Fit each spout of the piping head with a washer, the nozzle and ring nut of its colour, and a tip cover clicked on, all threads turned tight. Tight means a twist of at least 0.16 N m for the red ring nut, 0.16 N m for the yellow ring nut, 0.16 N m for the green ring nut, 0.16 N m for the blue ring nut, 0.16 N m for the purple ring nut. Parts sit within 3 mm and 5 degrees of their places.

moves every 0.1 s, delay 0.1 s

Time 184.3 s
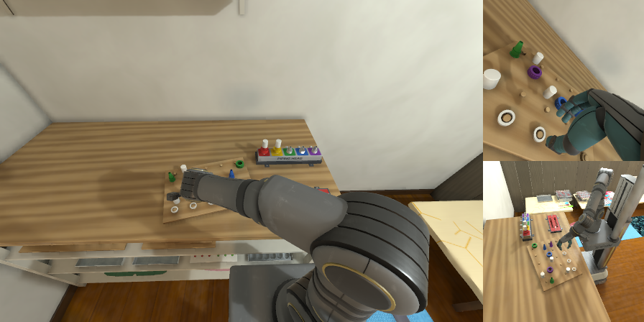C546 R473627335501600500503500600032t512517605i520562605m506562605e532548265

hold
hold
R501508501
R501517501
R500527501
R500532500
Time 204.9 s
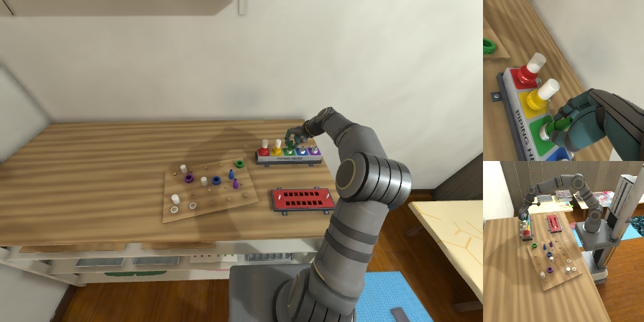C546 R554626394497600501453498588013t512526604i520551605m504551605e556563297

hold
R500500500
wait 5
R501500500t501507499i499495499m500497499
R501500500500499500500t500501500i500499500m500499500
R501499500t500499500i500501500m500501500
R500498500500498500500t500501500i500500499m500500499
R500491500t500500499i500501500m500501500
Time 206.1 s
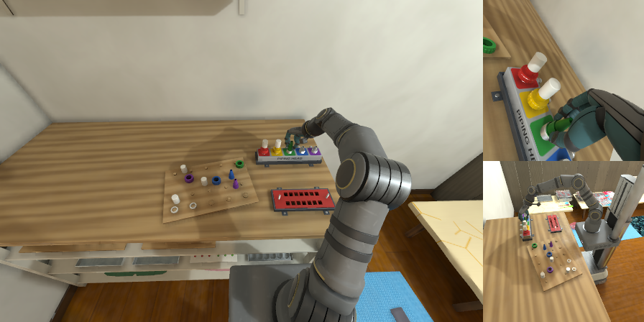C546 R554627394497600501452498588015t512524604i520552606m504552605e556563297

R500482501t500499500i500501500m500501500
R500468501t500494499i500509500m500508500
R498457500t501486500i500514500m500516500
R489449497500503500500t501488500i500513500m501514500
R475448494500505500500t501493500m501508500
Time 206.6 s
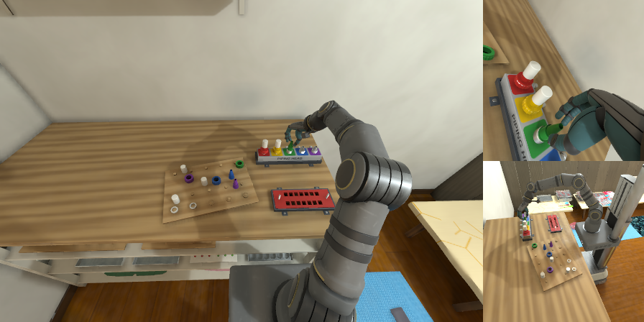C546 R553619394497600501451498587028t512519604i520559605m505559605e555562296

R457464490500510499500
R442485486500514499500
R432505484499518499500
R428517483499519499500
R427522483499520499500t500500501
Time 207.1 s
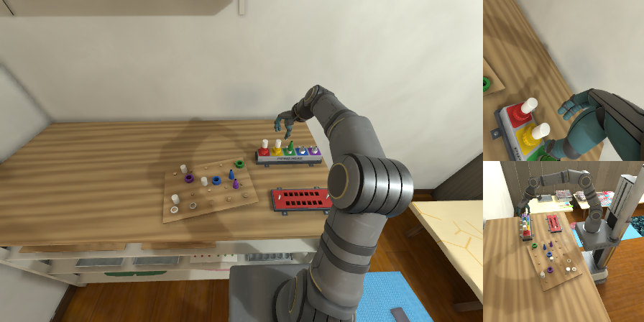C546 R538608391498600501463498593043t512512604i520567605m505567605e546555289

R427524483500519499500
R428525483500519499500
R431525484500519500500
R443528486500517500500
R456530490500515500500
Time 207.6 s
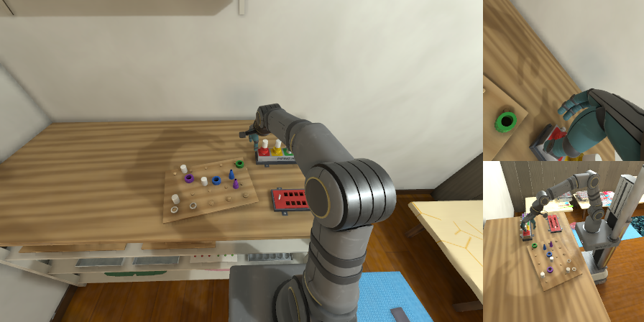C546 R510617384500600500487500599043t512512605i520567605m505567605e535553284

R473529494500511500500
R486524497500508500500
R495516498500505500500
hold
R500503500
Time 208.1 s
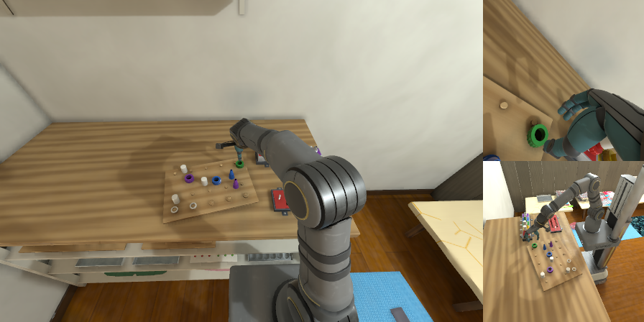C546 R499627382500600500502500600043t512512605i520567605m505567605e529554286

hold
hold
hold
R501509500
R501518500
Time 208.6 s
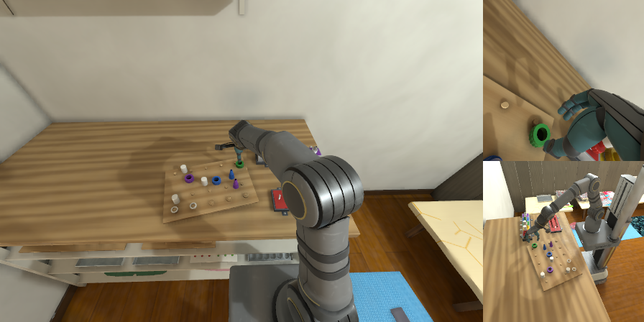C546 R499628382500600500503500600043t512512605i520567605m505567605e528555287

R501528500
R501532500
R501528500
R501523500
R501513500
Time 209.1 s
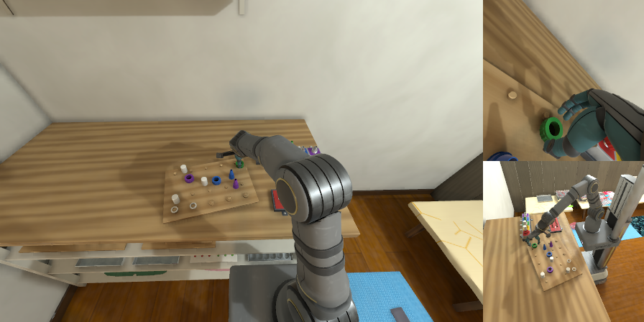C546 R499638381500600500503500600043t512512605i520567605m505567605e527556289

R501507500
hold
Rt500503500i500497500m500497500
Rt500505500i500495500m500495500
Ri500495500
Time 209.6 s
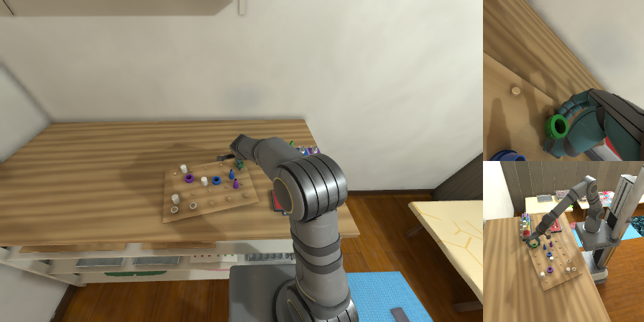C546 R499640381500600500503500600041t512513605i520566605m505566605e526557290

Rt500505500i500495500m500495500
Rt500505500i500495500m500495500
Rt500505500i500494500m500495500
Rt500501500i500494500m499500500
Rt501506498i499498499m500498499
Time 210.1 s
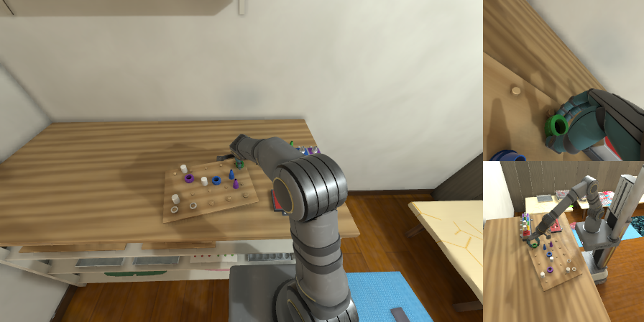C546 R499640381500600500503500600029t512517605i520559606m505560605e526557290

Rt501516496i499494498m500494498
Rt502525492i498491497m500490496
Rt502525492i499488497m500489496
Rm499488496
Ri499487497
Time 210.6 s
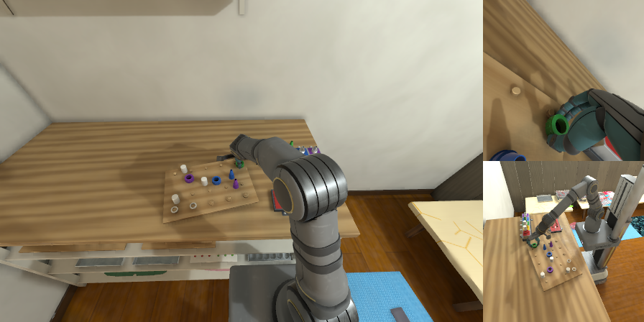C546 R499640381500600500503500600026t513520604i520559605m505560605e526557290

hold
Rm500488496
hold
hold
R501492501
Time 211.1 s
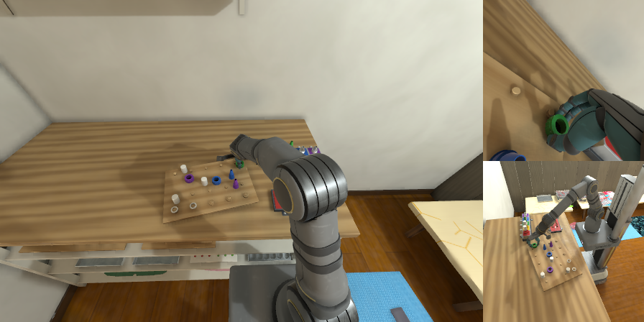C546 R499640381500600500503500600026t512520604i521558605m505559605e526557290

R501482501
R501468501
R503458501
R511449502500496500500
R521446504500491500500
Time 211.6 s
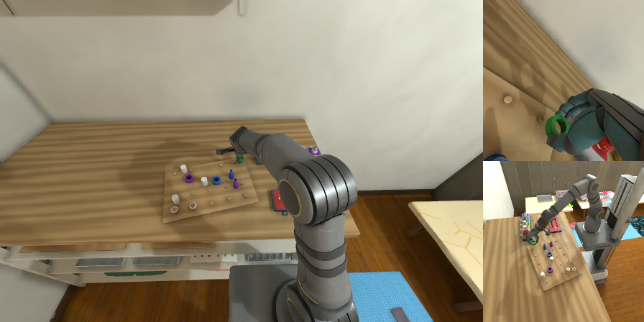C546 R499631382500600500503500600026t512520604i521558605m505559605e527555288

R535451508500484500500
R545460510500479500500
R553470512500476500500
R557477513500474500500
R559481514500473500500
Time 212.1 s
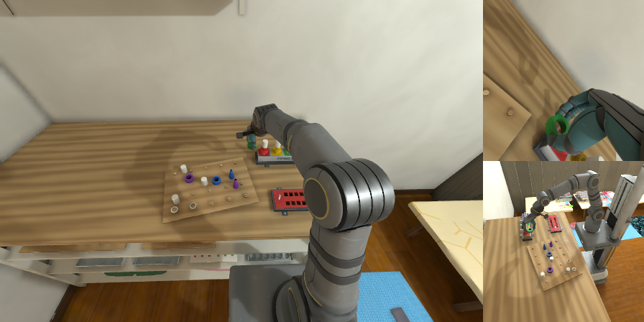C546 R513615385500600500481500598026t512520604i521558605m505559605e536553284

R560483514500473500500
R560484514500473500500
R560485514500473500500
R560487514501473501500
R559492513501473501500t504524492
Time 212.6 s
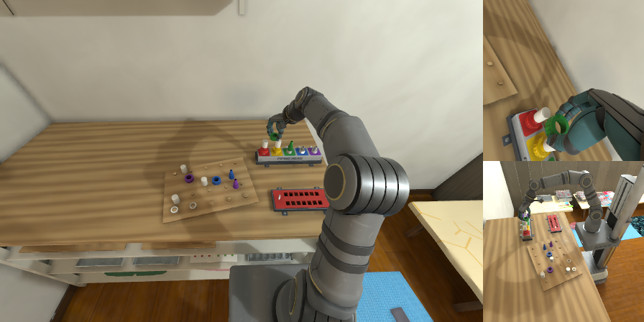C546 R535609390501600499449501586026t512520604i521558605m505559605e546556290

R552508511501474500500
R543524509500475500500
R528535506500478500500
R515538503500481500500
R506532501500485500500
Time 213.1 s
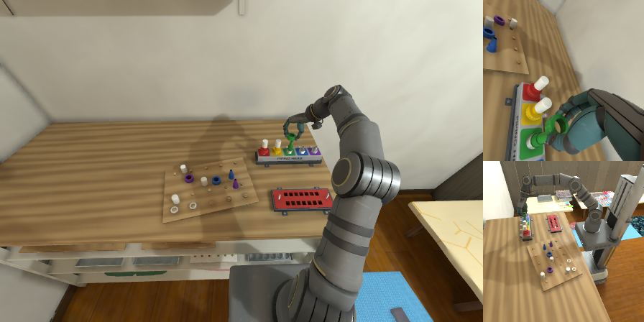C546 R553614393500600500424500565026t514520604i521558606m505559605e557567302

R502524500500489500500
R501515500
R501508500500497500500
Rt501524492i497487496
hold
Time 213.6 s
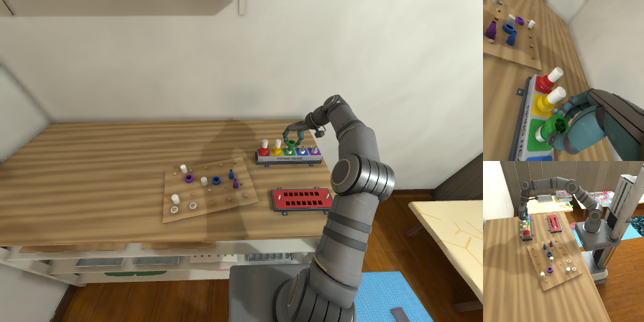C546 R553622394500600500417500555026t514520604i521558606m505559605e560572305

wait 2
R500501500
R500502501
R500504501
R501506501
R501507500
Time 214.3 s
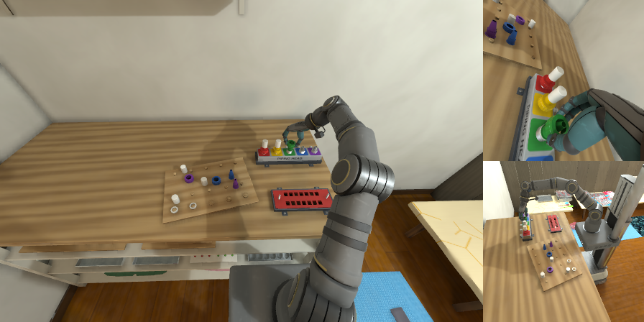C546 R553623394500600500416500555026t513520604i519558605m505559605e560572306

R501508500
R500508500
R500507500
R500505500
R500503500
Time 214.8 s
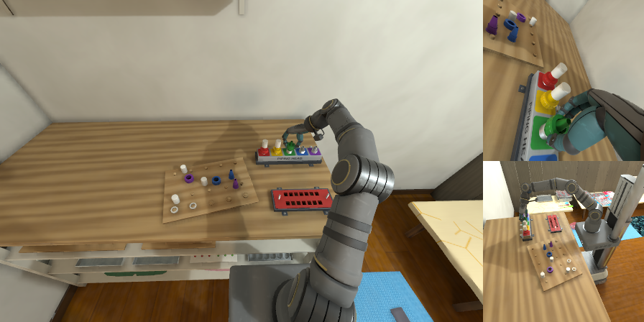C546 R554626394500600500416500555026t513520604i519558605m505559605e561573306

R500502500
R500502500
R500504500
R500500500
hold
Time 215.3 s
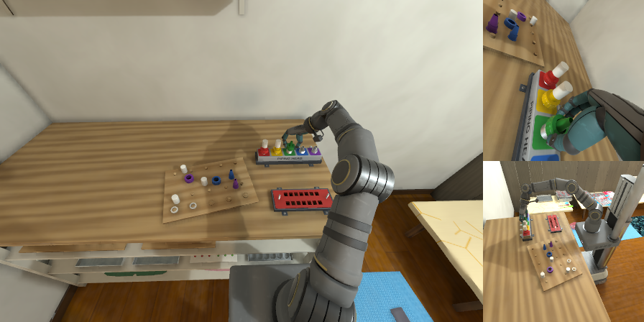C546 R554627394500600500417500555026t513520604i519558605m505559605e561573306

hold
hold
Rt501523492i499488496
hold
hold
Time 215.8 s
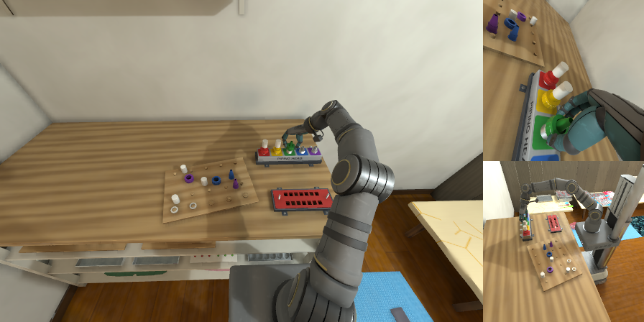C546 R553626394500600500417500555026t512520604i520558605m505559605e561573306

hold
R501500500
hold
hold
R501500501
hold
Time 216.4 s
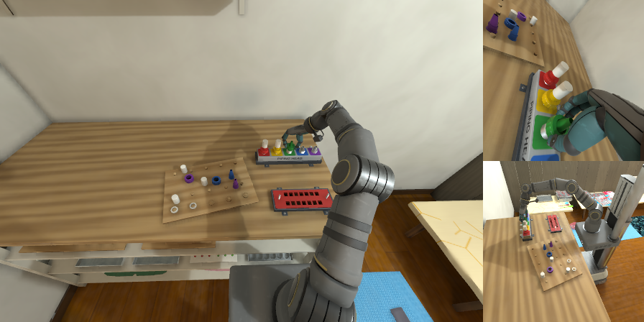C546 R554626394500600500416500555026t512520604i520558605m505559605e561573306

R500500501
R499500500
R498500500
R498500499
R499500498t503524493
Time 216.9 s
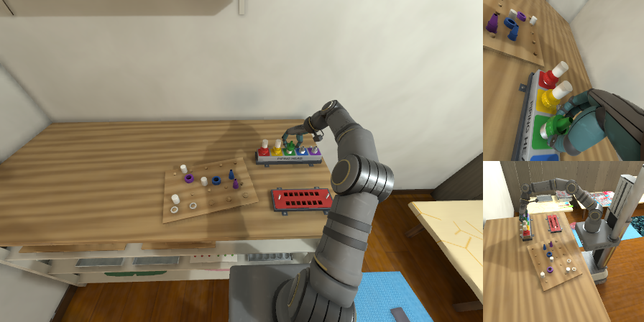C546 R554626394500600500417500555026t512520604i520558605m505559605e561573306

R501500498
hold
R503500500
hold
R502501502
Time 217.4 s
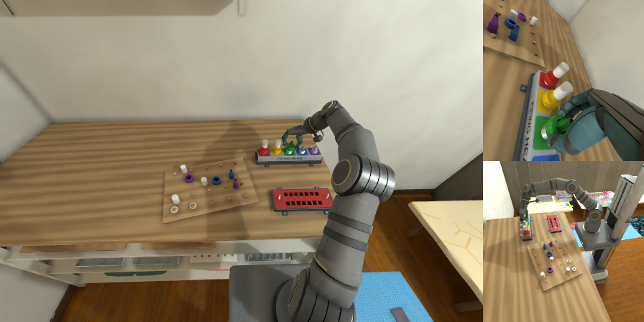C546 R553626393500600500417500555026t512520604i520558605m505559605e561572306

hold
R500501503
R499500502
R497500501
R498500500
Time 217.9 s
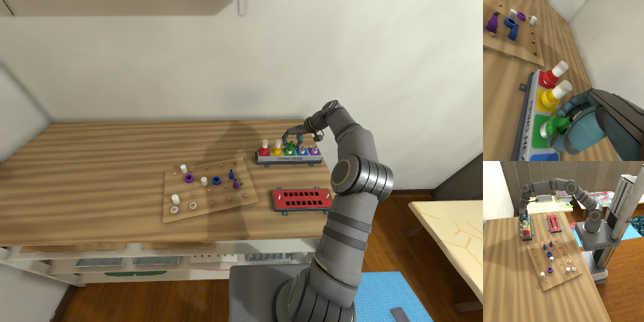C546 R554627394500600500416500555026t512519604i520558605m505559605e561573306

R500500499
R501500498
Rt504524492
hold
hold
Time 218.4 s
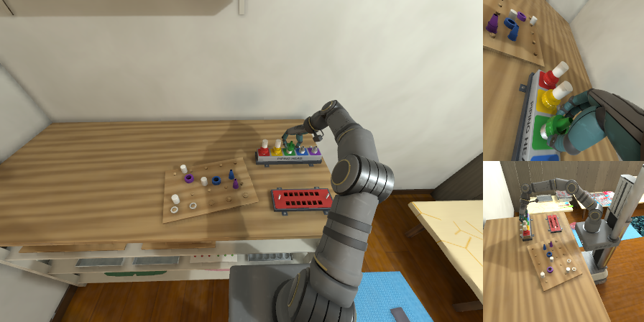C546 R554626394500600500417500555026t512519604i520558605m505559605e561573306

hold
R500501500
R500503500
R500505500
R500507500
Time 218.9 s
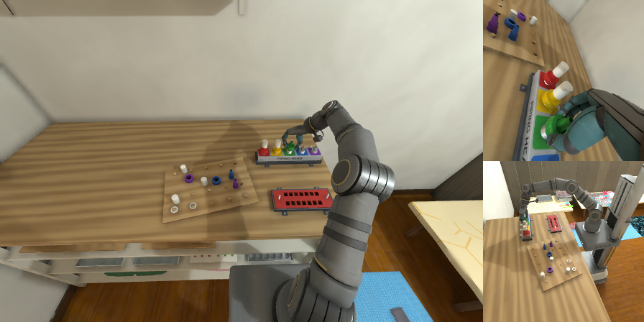C546 R554627394500600500417500555026t513520604i520558605m505559605e561573306

R500499500
hold
hold
hold
hold
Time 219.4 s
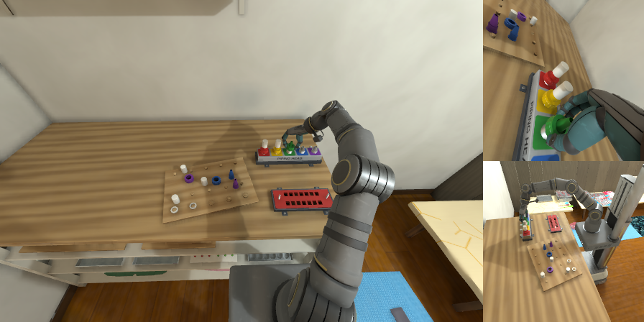C546 R553627394500600500417500555026t513519604i520558605m505559605e561573306

hold
hold
R501500501
R501500502
R500500502
R499501501
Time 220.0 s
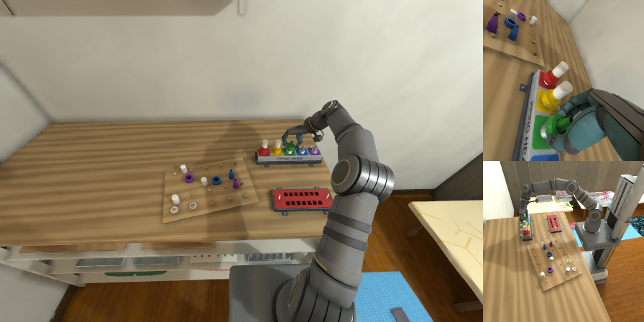C546 R554627394500600500416500555026t513519604i520558605m505559605e561573306

R498501500
R498500499
R499500498t501524492i499489497
R501500498
R502500498
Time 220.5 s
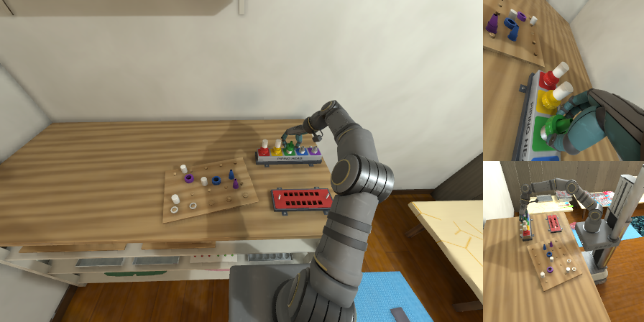C546 R553627394500600500416500555026t513520604i520558605m505559605e561573306

R503500499
R503500500
R503501502
R502501503
R500501503
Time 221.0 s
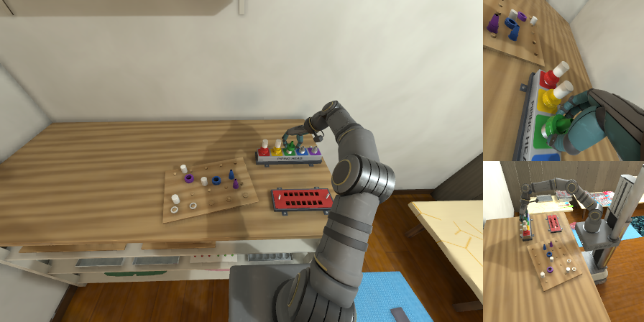C546 R554627394500600500416500555026t512520604i521558605m505559605e561573306

R499501503
R497500501
R497500500
R497500498
R499500497
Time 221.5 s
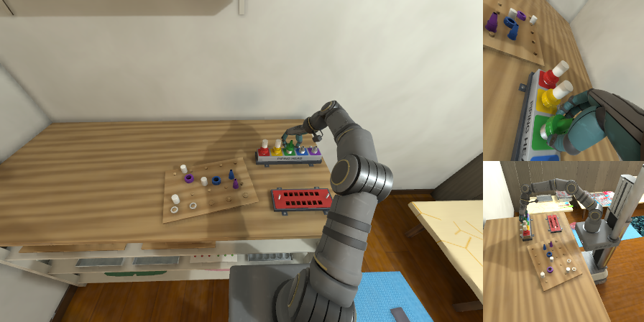C546 R553627394500600500416500555026t512520604i521558605m505559605e561573306

R501500496
R502500497
R502500500
R502500502
hold
